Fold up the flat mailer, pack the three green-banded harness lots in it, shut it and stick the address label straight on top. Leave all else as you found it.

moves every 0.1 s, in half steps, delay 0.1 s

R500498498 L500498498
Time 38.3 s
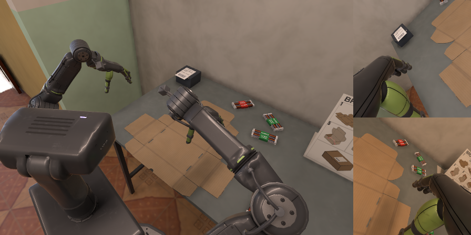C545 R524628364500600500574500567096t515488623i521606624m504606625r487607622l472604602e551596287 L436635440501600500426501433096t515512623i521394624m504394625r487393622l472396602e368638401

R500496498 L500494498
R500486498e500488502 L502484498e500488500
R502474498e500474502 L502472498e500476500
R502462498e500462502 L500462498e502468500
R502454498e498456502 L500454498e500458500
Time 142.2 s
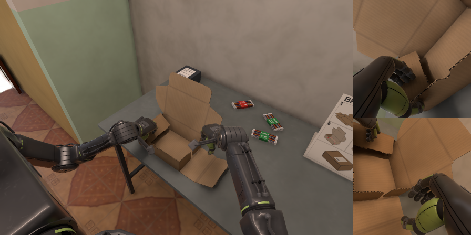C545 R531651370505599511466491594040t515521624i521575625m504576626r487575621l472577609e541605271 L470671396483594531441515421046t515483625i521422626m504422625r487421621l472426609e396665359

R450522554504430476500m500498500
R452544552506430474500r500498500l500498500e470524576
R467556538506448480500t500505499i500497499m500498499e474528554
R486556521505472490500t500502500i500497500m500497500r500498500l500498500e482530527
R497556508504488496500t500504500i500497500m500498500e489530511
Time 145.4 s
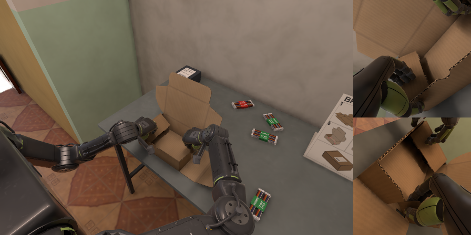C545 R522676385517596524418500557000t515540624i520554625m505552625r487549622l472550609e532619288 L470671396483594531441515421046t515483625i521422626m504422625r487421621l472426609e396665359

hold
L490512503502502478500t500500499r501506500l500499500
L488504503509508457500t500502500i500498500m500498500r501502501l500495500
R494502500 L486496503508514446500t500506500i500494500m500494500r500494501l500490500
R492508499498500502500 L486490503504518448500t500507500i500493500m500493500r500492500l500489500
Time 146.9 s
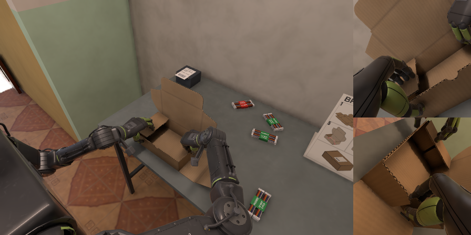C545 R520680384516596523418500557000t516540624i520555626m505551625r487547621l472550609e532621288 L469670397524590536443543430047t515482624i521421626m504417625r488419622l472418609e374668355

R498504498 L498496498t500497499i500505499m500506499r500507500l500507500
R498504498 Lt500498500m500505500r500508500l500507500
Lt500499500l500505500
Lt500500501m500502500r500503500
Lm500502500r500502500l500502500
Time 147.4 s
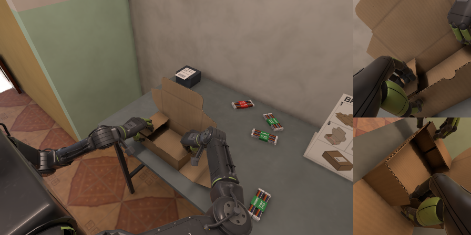C545 R520680384516596523418500557000t516540624i520555626m505551625r488547621l472550609e532621288 L469670396524590536443543430041t515480624i521426625m504423625r488428622l472426609e374668355

Lr500502500l500502500
R498506498498502500500t502525488i499483492m500494496 L496498500500490500500m500503500
R494512502498506502500t504538477i499476487m500490494r500497498 L494498502502474502500r500502500l500502500e534510481
R494516502498508502500t505539476i500475486m500489494 L494502506502460506500i500501500
R496520500498508502500i502474486 L493502508499454512500e569500493
R496526496496506500500m502490495r500498499 L496502506497464514500e555492512
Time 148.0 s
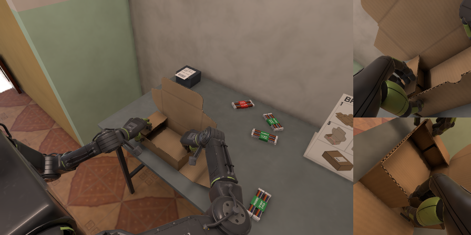C545 R520680385516596522421499561000t516542623i520555625m502550624r488546620l472550609e531621289 L468670397513590541458542420040t515480625i521426625m504425625r488431622l472429609e380670351

R498532496496504500500 L498500504499482508500m500501500
R498534496t505538476i499476488r501497499
Ll500501500
Lt500510499i500490500m500489500r500483500l501484500
Lt500510500
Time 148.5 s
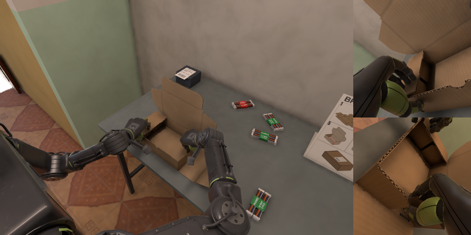C545 R520680386517596523423499563000t517543623i520555625m502550624r488546620l472550609e531622289 L467670397504591542466540415043t515482625i521424625m504424625r488428622l472425610e388669353

hold
Lt500505500i500497500
Lt500502500i500498501l500499500
L502502504
hold
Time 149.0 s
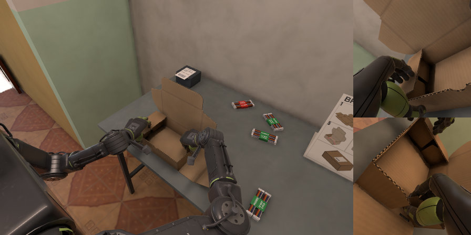C545 R520680386517596523423498563000t517543623i520556625m502550624r488546620l472550609e531622289 L467670398504591542466540415061t515491624i521414625m504415625r488414622l473413609e388669353

hold
hold
L501504508496502500500t500497500i500503500m500503501r500503500l500503500e497496514
L503508512490504501500t500496500m500505501r500505500l500504500e496492524
L505514512477506510500t500496500i500503500m500504500l500504500e514488523
L505520510468506520500i500504500e529488520
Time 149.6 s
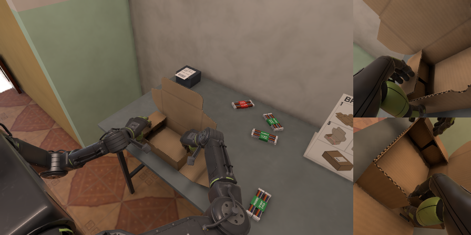C545 R520680386517596523423498563000t517543623i520555625m502550624r488546621l472550609e531622289 L467670399505592539465539415058t515489625i521415626m504417625r488417622l473416610e387668355

L503520508475506516500t500494500i500503500m500502500
L502526504t501482497i501509499m500505499
Lt502472494i501515499m501508499r500504500l500503500
Lt502479496i501513499m501507499l500504500
Lt502486498i501511500m500506500r500505500l500505500
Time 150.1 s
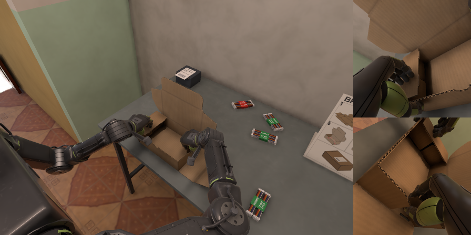C545 R520680385517596523423499563000t517543623i520555625m502550624r488546621l472550609e531622289 L468669399500596528460526412049t514482624i520417625m504420624r488420622l473418610e391666358

Lt501494499i501509500m500506500r500505500l500505500
R498532494 Lt501499500i501507500m500505501
R498526494 Lt501500500i501506500m500504501
R498520494 Lt501501500i501505500
R498514494e502496500 Lt501501500i501504500
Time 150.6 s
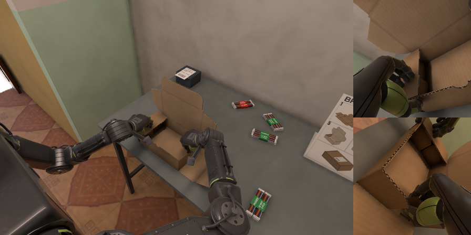C545 R520680385517596522423499563000t517543623i521555625m502550624r488547621l472550609e531622289 L468669399500596528460526412045t514480624i520418625m504421624r488427622l473425610e391666359

R498508496t503530484i499481492m503491496 Lt501501501m500502501
Rt501511496i500493498m501497499r500499499 Lt501501501i501502501
R496508498t500499500i500501500m500501500r500501500l500501500 Lt501501500
Rt500497500i499503500m499503500r500503500l500504500 Li501502501m500502501r500501500
Rt500496499i499505499m499505499r500505500l499505500 Lt500503500m500499501r500497500l500497500
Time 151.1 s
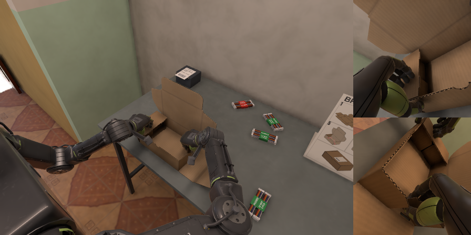C545 R520680385517596521422500563000t517541623i521556626m502551625r488548621l472550609e532620289 L468669400500596528460526412047t515482625i520419625m504422624r488427622l473425610e391666359

Rt499490500i500509499m499512500r500512500l499514501 Lm500498501r500492500l500492500
Rt499490501i501506500m500510500r500509500l500510500
Rt499493501i501503500r500505500l500508500 Lt500502500i501501500m500497501
R500498502t499496501i500502501m502504501r500506500l501507500 Lt500502500
R500496502r500508501
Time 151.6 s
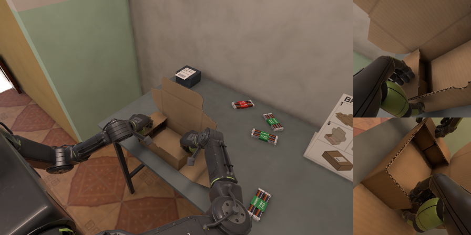C545 R519681384517596520422500563019t516530624i521564625m501563625r488559621l471563609e531621289 L468669399500596528460526412051t515485625i520418625m504421624r488419622l473417610e391666358

Ri500501500m502502500 Li502503501m501497502
hold
L500500502500500500500m501496502
Li502504501
hold
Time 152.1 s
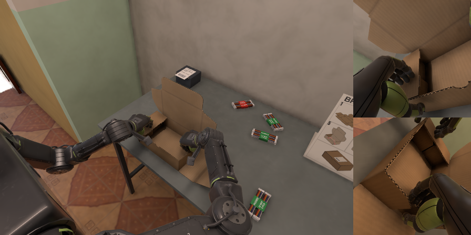C545 R519680384517596520422500563023t515528624i521565625m504566625r488566622l472568610e532620289 L468669399500596529460527412052t515487625i521419626m504420625r488419622l473417610e391666358

Li500503500m499501500
Li499503500m499502499
hold
R496490498 L496508498496500502500t501499500
R496474494 L496520496490500505500i499504500
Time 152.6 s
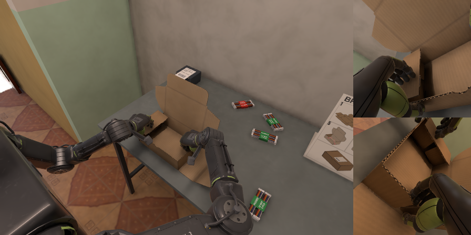C545 R520680385516597520422500563023t515528624i521565625m504566625r488566622l472568610e532620288 L468669400500596529460527412053t515487625i522419626m504419625r488419622l473417610e391666358

R495454492t500497500i500503500m500503500r500503500l500503500 L494528496487498507500i499504499
R496442494 L492528497489498507500i498505499
R496434494t500495500i500505500m500505500r500505500l500505500 Lm500502501
R498426494 Li498507500m501503502
R496424478498506502500t500497500i500503500m500503500r500503500l500503500e520460477 Li498507500m501504502
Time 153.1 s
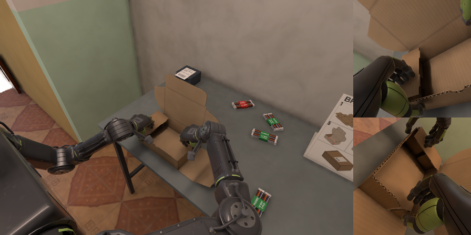C545 R519666382517596521422500563031t515524624i521570625m504570625r488571622l472573610e535613285 L469670399500597526460523412054t515487625i522417625m503417624r488419622l473417610e392666358

R484432445495522508500t500498500i500502500e531456442 Li498508500
R478444416495538514500t500498500i500502500m500502500r500502500l500502500 Lm501504502
R482458402495554518500
R495472407496562522500t500498500i500502500m500502500l500502500
R518488427500564524500 Li500507499m500504502
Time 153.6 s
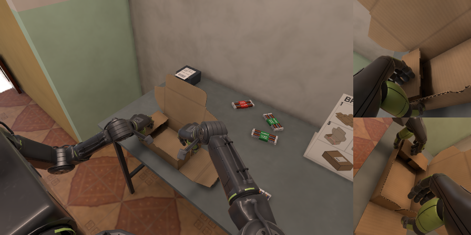C545 R516651363511598513446495584037t515521624i521573625m504573625r488574622l472576610e543604262 L469670399500596526460524412053t515487625i520419625m504418625r488419622l473417610e392666358

R534498445502566524500t500498500i500502500m500502500r500502500l500502500 Lm500505502
R542502451506568525500
R542502451510570525500t500498500i500502500l500502500
R542502451512572525500i500501500 Lm500505502
R540502453514572523500t501498500i500502500m500502500r500502500l500502500 Li500504500m500506502
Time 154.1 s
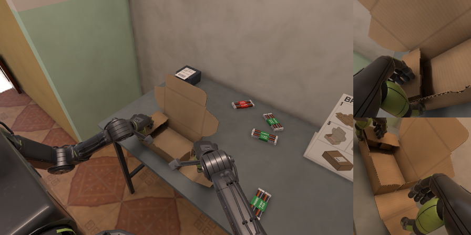C545 R524651349498599516501484599041t514519624i521575625m504575625r488576622l472578610e542605244 L469669399499596526460524412052t515487625i520422625m504418625r488419622l473417610e392666358

R538502455517570519500i500501500
R539508465517566517500t500498500i500502500 Li500503500
R546522481517560513500t500498500i500501500e490512477 Li501502501
R560542503517556509500t500498500i500502500m500502500r500502500l500502500e496524502 Li501501501m499507502
R582568528518554505500i500501500e500548532 Lm499508502
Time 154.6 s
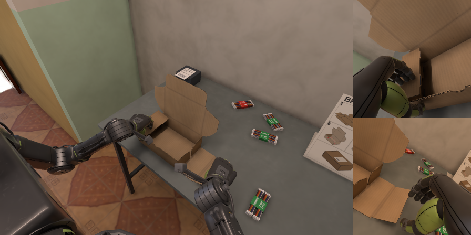C545 R537655338497593536565475572046t515516624i521578625m504577625r488578622l472580610e538609230 L468669399499596527460524412051t515486625i521423625m505418626r488419622l473417610e392666358

R581574538516546503500e501554544 Li501500500m499508501
R546544528 Li500499500
R513514511502508500500
Li500497500m499508501
L492528499m500508500
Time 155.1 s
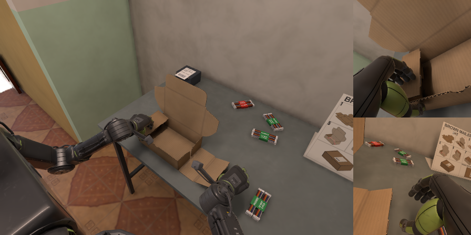C545 R550666344504590544581472551048t515516624i521578625m504579625r488579622l472581610e538616236 L469669399499596527460524412051t515486625i521423626m504418626r488419622l473417610e392666358

Li500497500m500509500
hold
R500498504
R500498504
hold
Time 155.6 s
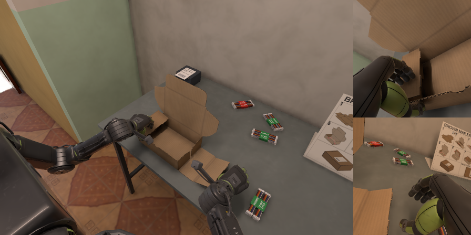C545 R550666344504590544582472550048t515516624i521578625m504579625r488579622l472581610e538617236 L469669399499596527460524412052t515486625i521420626m504419625r488419622l473417610e392666358

hold
Lm499510501
Re492518495 Lm499510500
R498500504e487534491
Re487534491 Lm500510500
Re485536493
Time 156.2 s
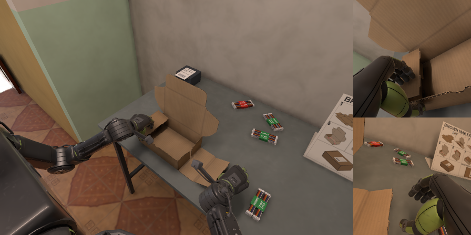C545 R550666344504590544581472551048t515516624i521578625m504579625r488579622l472581610e536622235 L469669399499596527460524412052t515487625i521420626m504419625r488419622l473417610e392666358

Re483538493
Re481540492
Re480540494
Re478540496
Li500500499m500511500
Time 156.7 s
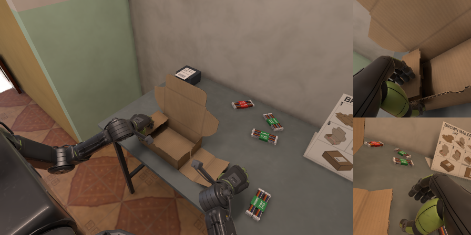C545 R551666344504590544581472551048t515516624i521578625m504579625r488579622l472581610e531633234 L469669399499596527460524412052t515487625i521420626m504419625r488419622l473417610e392666358

hold
hold
R496528504514500501500t500499500i500501500r500501500
R492556505526500504500 Lt499500500i500500501
R490566503523496508500 Lm500511501
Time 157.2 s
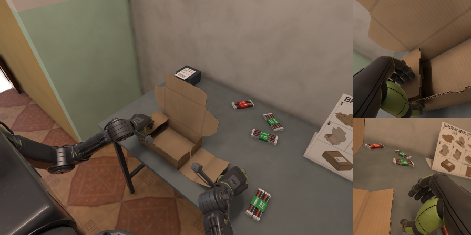C545 R550670345504587549582469549049t515515624i521579625m504579625r488580622l472581610e529635233 L469669399499596527460524412052t515487625i521420625m504419625r488419622l473417610e392666358

R492552505517494507500t500499500
R491534507511496507500
R485518511506498504500
R479502518 Lm500512500
R474490524
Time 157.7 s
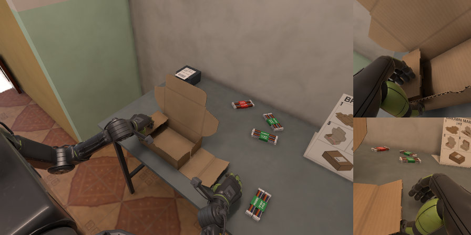C545 R547680348497580560582468548050t515514624i521579625m504579625r488580622l472581610e523643231 L469669399499596527460524412052t515487625i521420626m504419625r488419622l473417610e392666358

R474474522
R477464518
R476478520502500502500
R474500522504498502500
R474520522504498502500
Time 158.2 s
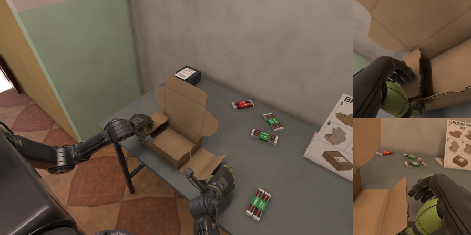C545 R540675353496579561582468547050t515514624i521579625m504579625r488580622l472581610e522646235 L469669399499596527460524412052t515487625i521420626m504419625r488419622l473417610e392666358

R474528522504498502500
R477524518t501500500 Lm500512500
R481514517
R485504515
R487496513
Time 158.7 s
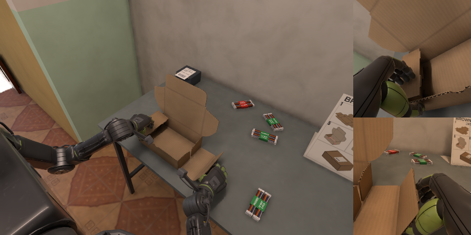C545 R536680357495578562582468548050t514515624i521579625m504579625r488580622l472581610e518651239 L469669399499596527460524412052t515487625i521420626m504419625r488419622l473417610e392666358

R489484511500498500500
R489474509500494500500t504499501
R489472511500494500500t506498501 Lm501513500
R487474513502496502500
R483476517504494502500t507498500 Lm501513499
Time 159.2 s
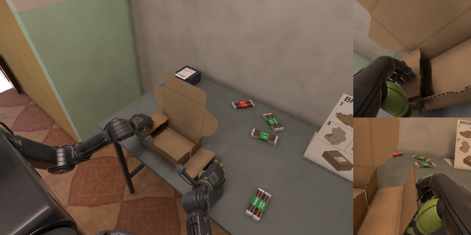C545 R534675358493578562580468551049t512515624i521579625m504579625r488580622l472581610e520649240 L469669399499596527460524412052t515487625i521420626m504419625r488419622l473417610e392666358

R478480520506492504500t508498500 Lm500513499
R474484524506490504500
R472488524506490502500t506497500e505498512
R470488526506490502500 Lt501500500
R470488526506488500500
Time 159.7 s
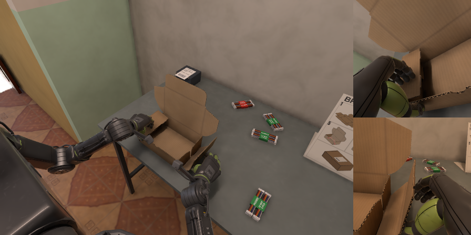C545 R527671364484574565576467556051t517514624i521579625m504579625r488580622l472581610e522648243 L469669400499596527460524412052t515487625i521420626m504420625r488419622l473417610e392666358

R470490526504488500500t502499501
R472490526502488500500
R470490528502488498500t501500501
R472492526500488496500 Lt500499500
R481496515t501500500
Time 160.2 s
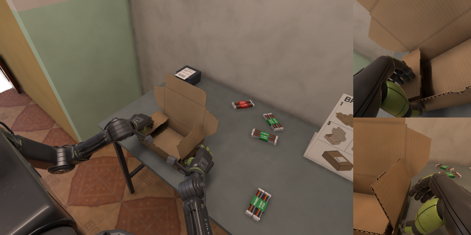C545 R520668370478573565569465563051t517513625i521579625m504579625r488580622l472581610e523648247 L469669400499596527460524412052t515487625i521420626m504420625r488419622l473417610e392666358

R492498505500498500500t500500499
hold
Lm500512500
R498498502500500500500t502497500i500503500m500503500r500502500l501503500
R492494501500494494500t502496500
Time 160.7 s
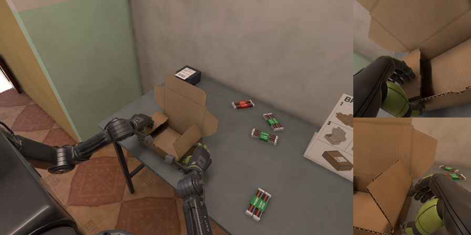C545 R519668371477573564567465565051t515514624i521580625m504580625r488580622l472582610e523648249 L469669400499596527460524412052t515487625i521420626m504420625r488419622l473417610e392666358

R486492501501486486500t502493500i500505500m500505500r500505500l500505500
R482492501500482480500t503493500 Lt501499499
R480492500496480476500t503491500i500505500m500505500r500505500l500504499
R476494502494478473500t503492500i501504500l500503499 Lm500512500
R472496502490478471500t502491500i501505500m500505500r500505500l501503499 Lt500499500
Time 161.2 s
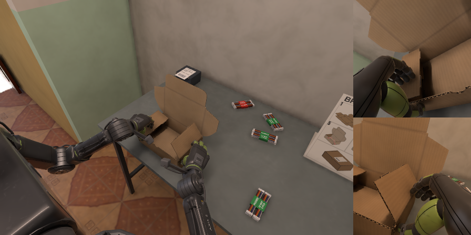C545 R516666371481578560551456574066t515506624i520587625m504586625r488586622l472588609e526644249 L469669399499596527460524412052t515487624i521420626m504419625r488419622l473417610e392666358

R468498503483476467500e530458524
R468500503475474460500e535448539
R472506504466472453500t502499500
R478512502458472449500t500508501i500496501m501497501r500495500l499497501
R488516503463466457500t499512501i500494501m501495501r500498500l499500500 Lt500499501
